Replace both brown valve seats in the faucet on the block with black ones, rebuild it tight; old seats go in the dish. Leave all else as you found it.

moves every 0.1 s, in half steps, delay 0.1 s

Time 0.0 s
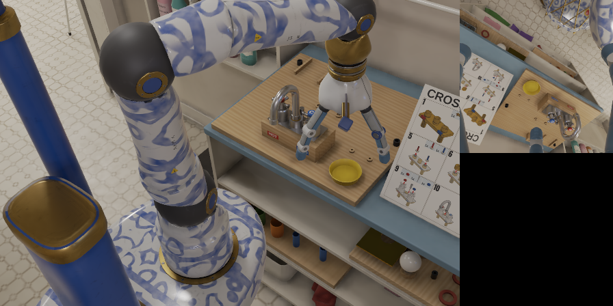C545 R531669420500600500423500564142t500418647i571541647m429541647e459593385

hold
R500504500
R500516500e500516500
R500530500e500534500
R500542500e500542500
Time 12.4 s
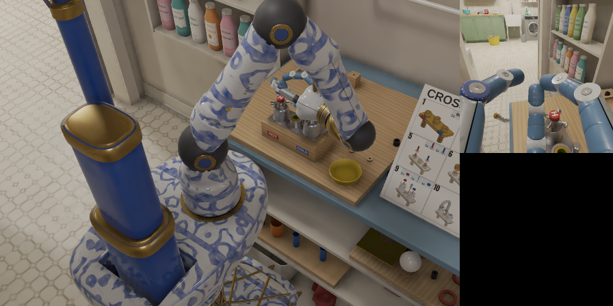C545 R510702509442500582571550550025t500453650i510506647m497501646e507631462

Rt500493497i494497499
Rt500504499i494497499
Rt500510500
Rt500509500
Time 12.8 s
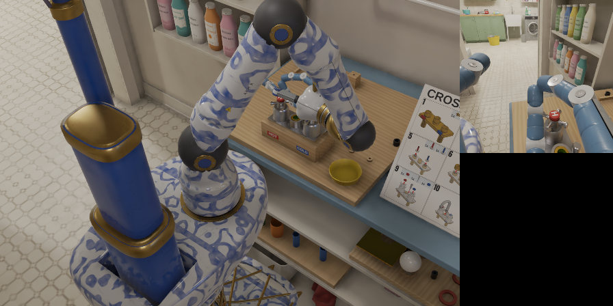C545 R510702509442500582571550550033t500441646i507505648m495501647e507631462

Rt500506500
Rt500505500
Rt500505500
Rt500505500
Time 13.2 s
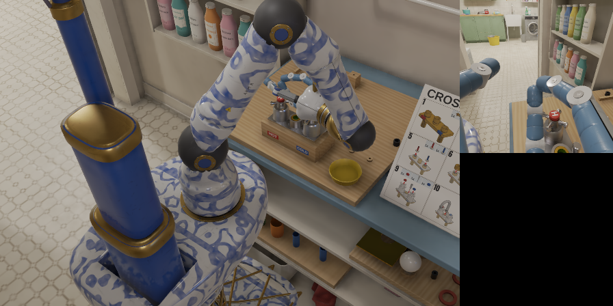C545 R510702509442500582571550550027t500449647i507504648m495501647e507631462

Rt500505500
Rt500505500
Rt500505500
Rt500505500
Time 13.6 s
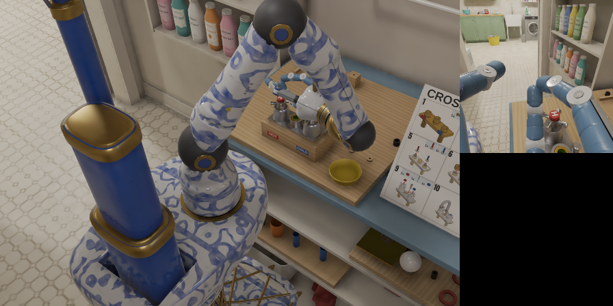C545 R510702509442500582571550550023t500456647i507504648m495501647e507631462

Rt500505500
Rt500505500
Rt500505500
Rt500505500
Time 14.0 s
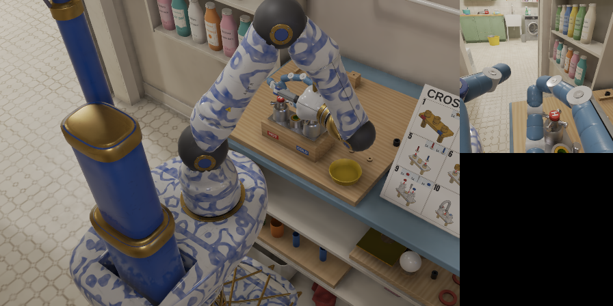C545 R510702509442500582571550550019t500462647i507504648m495501647e507631462

Rt500505500
Rt500505500
Rt500505500
Rt500505500
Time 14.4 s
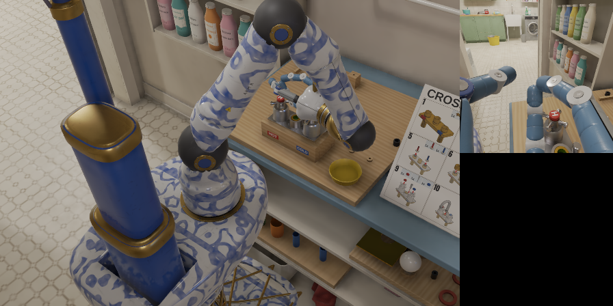C545 R510702509442500582571550550014t500468647i507504648m495501647e507631462

Rt500505500
Rt500505500
Rt500505500
Rt500505500
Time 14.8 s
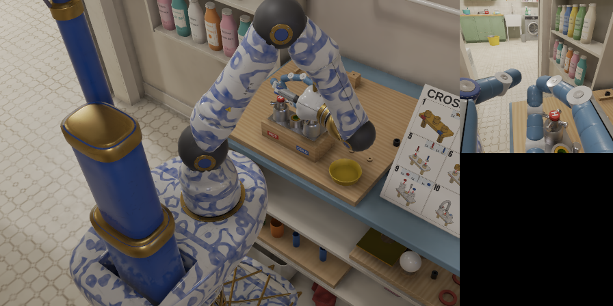C545 R510702509442500582571550550010t500474647i507504648m495501647e507631462

Rt500505500
Rt500505500
Rt500505500
Rt500505500i497498499m502501500
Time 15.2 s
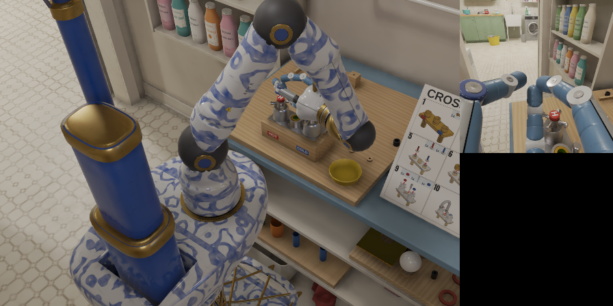C545 R510702509442500582571550550006t500481647i507504648m495501647e507631462

Rt500505500
Rt500505500i501500498m498503499
R506500511486500494500t500498500i508504498m491507499
R514500526469500486500t500491500i513507498m486510499
